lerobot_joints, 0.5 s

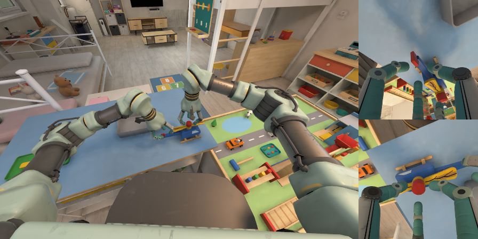R joints 82 16 -80 89 -140 121 148, 518 -35 136, 0 0 -100, 47 88 0, 46, tips 0 -30 146, 27 15 146, -27 15 146. L joints 61 36 -63 115 -142 106 58, 467 88 96, 12 -32 -94, 94 35 0, 39, tips 0 27 146, 24 -14 147, -24 -14 147. Torso joints 342. Base. Camera 106 4 595, 67 2 -74, 3 -100 0
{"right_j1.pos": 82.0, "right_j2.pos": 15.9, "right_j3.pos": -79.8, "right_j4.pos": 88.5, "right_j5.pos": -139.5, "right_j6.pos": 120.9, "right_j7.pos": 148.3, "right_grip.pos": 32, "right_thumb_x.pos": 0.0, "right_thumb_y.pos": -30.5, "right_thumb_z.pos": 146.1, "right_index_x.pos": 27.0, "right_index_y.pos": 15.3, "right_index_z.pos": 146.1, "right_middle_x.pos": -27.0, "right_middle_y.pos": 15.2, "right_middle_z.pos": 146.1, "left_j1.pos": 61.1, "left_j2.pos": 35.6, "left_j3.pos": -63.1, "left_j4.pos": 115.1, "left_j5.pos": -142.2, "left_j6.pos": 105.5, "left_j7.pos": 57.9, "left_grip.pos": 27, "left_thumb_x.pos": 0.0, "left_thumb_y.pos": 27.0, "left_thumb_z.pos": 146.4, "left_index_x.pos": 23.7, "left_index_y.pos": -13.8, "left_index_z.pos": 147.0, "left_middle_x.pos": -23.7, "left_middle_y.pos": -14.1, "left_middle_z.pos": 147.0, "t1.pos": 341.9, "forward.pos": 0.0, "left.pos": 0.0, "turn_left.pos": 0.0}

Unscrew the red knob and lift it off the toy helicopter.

{"right_j1.pos": 79.7, "right_j2.pos": 15.7, "right_j3.pos": -80.2, "right_j4.pos": 88.0, "right_j5.pos": -140.7, "right_j6.pos": 118.8, "right_j7.pos": 149.0, "right_grip.pos": 11, "right_thumb_x.pos": 0.0, "right_thumb_y.pos": -17.0, "right_thumb_z.pos": 142.6, "right_index_x.pos": 9.6, "right_index_y.pos": 5.8, "right_index_z.pos": 140.3, "right_middle_x.pos": -9.6, "right_middle_y.pos": 5.8, "right_middle_z.pos": 140.3, "left_j1.pos": 58.2, "left_j2.pos": 34.7, "left_j3.pos": -64.2, "left_j4.pos": 113.3, "left_j5.pos": -144.3, "left_j6.pos": 102.7, "left_j7.pos": 58.3, "left_grip.pos": 16, "left_thumb_x.pos": 0.0, "left_thumb_y.pos": 19.4, "left_thumb_z.pos": 144.5, "left_index_x.pos": 15.4, "left_index_y.pos": -8.7, "left_index_z.pos": 144.0, "left_middle_x.pos": -15.2, "left_middle_y.pos": -8.8, "left_middle_z.pos": 144.0, "t1.pos": 341.9, "forward.pos": 0.0, "left.pos": 0.0, "turn_left.pos": 0.0}
